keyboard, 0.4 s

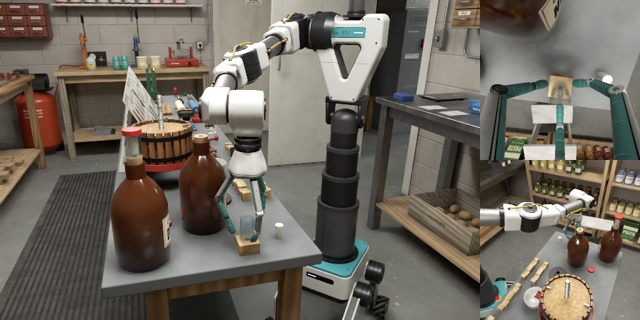R 15 455 792, 0 100 0, 99 0 -14, 54, tips 0 -33 199, 29 17 200, -29 17 199. Camera 508, 0 33 94, 100 0 0

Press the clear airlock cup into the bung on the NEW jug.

> f2 x5 thumb 0 3 0 index -2 -2 0 middle 3 -1 0
